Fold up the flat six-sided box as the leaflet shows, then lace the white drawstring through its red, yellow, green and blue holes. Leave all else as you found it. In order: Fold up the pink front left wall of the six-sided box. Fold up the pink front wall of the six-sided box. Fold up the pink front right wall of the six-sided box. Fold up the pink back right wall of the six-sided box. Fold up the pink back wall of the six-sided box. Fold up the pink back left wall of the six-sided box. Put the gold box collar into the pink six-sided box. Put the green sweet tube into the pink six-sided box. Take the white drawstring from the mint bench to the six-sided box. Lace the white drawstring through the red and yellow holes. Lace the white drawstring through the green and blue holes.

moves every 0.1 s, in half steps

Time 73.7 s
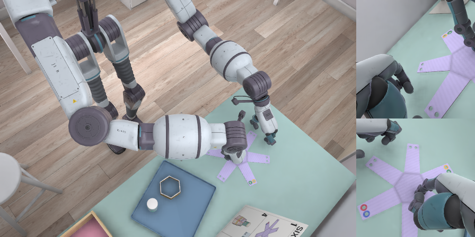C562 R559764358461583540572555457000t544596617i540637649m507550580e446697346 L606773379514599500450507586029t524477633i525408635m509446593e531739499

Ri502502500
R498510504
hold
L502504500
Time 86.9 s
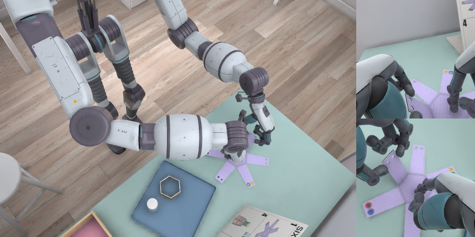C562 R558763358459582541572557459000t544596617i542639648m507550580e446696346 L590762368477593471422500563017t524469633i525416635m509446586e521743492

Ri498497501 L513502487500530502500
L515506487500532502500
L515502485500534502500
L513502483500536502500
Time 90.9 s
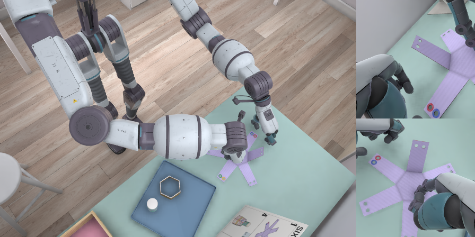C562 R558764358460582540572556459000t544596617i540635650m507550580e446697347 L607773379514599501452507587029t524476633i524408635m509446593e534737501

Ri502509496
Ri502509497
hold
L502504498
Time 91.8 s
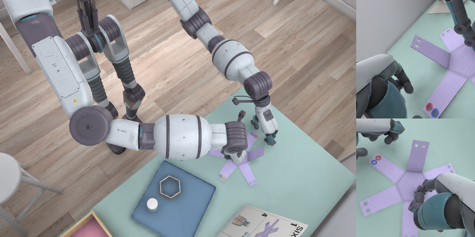C562 R558764358460582540572556459000t544596617i540635650m507550580e446697347 L607774379514599501452506587029t524476633i524408635m509446593e534737501

Ri503510495 L502502500
Ri501508496
L504506498
Ri500506497 L506516494
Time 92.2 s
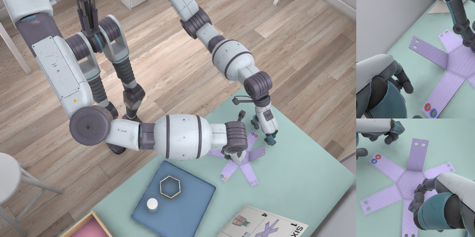C562 R558764358460582540572556459000t544596617i541638649m507550580e446697347 L607774379514599501452506587029t524476633i524408635m509446593e534737501

L508524492498500500500
Ri500505498 L508522494
L504514496
Ri500505498
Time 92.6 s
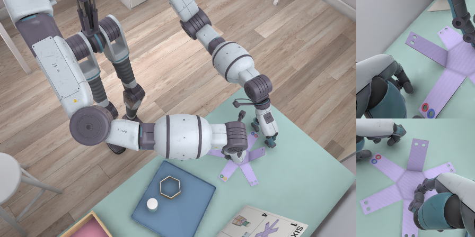C562 R559764358460582540573556459000t544596617i541638649m507550580e446697347 L608778377514599500452507587029t524476633i524408635m509446593e534737500

Ri500504498
L502504500
Ri499503499
L502504498
L498504494
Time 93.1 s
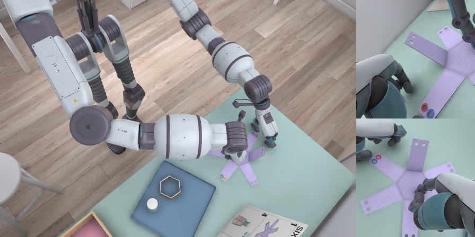C562 R559764358460582540573556460000t544596617i541638649m507550580e446697347 L608778377514599500452507587029t524476633i524408635m509446593e534737500

Ri499502500 L496504492
L493504490
Ri499502500 L493504488t501501500
Ri499503499 L493504488
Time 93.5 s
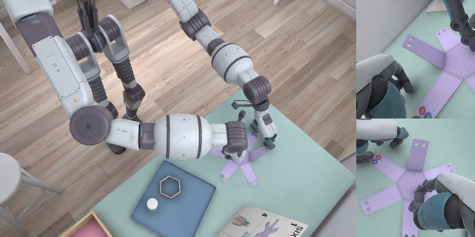C562 R559764358460582540573555459000t544596617i540637650m507550580e446697347 L607778376514599500452507587029t522477633i524408635m509446593e533737499

L502502502t503500500
Ri500504498 L504502504500500500500
Lt504500501
Ri500504498
Ri500503498
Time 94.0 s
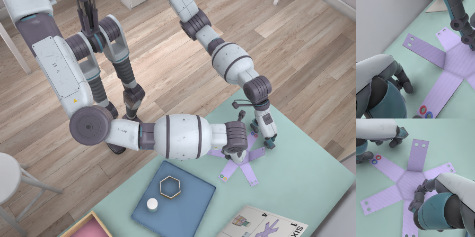C562 R559764358460582540573555460000t544596617i540638649m507550580e446697347 L607778376514599500452507587029t524476633i524408635m509446593e534737499

Ri500502499
Ri500501499 L500504496
L498504494
L496504492
Ri499500500 L495504490t502500500
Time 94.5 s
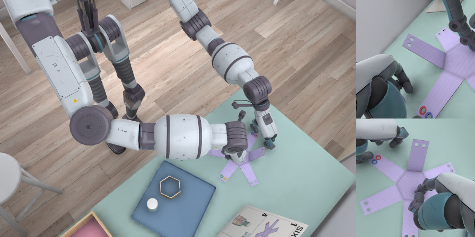C562 R559764358460582540573555459000t544596617i540637649m507550580e446697347 L607778376514599500452507588029t524476634i524408635m509446593e534737499

L496502492
L496500494
Ri500500501 L498496494
Ri501500501 L498490494t503500499
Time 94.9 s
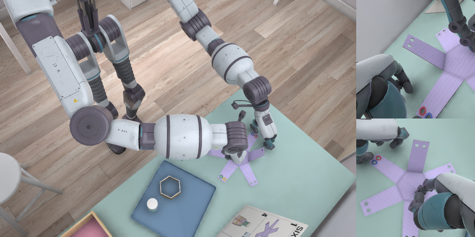C562 R559764358460582540573555459000t544596617i539636650m507550580e446697347 L606777375514599500452507588029t523477634i524408635m509446593e534737498

L496484492
L496480492498498498500
Ri502502499 L493474490494498498500t504500499
L489466487484500501500
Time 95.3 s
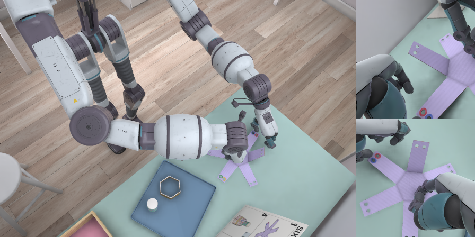C562 R559764358460582540572555459000t544596617i539635650m507550580e446697347 L606772374515599497452510587030t523477634i524408635m509446593e534737499

L485458485474500506500
L481458481468500506500t505499499
Ri503503498 L479458477464500506500
L474460471462498506500t505499500
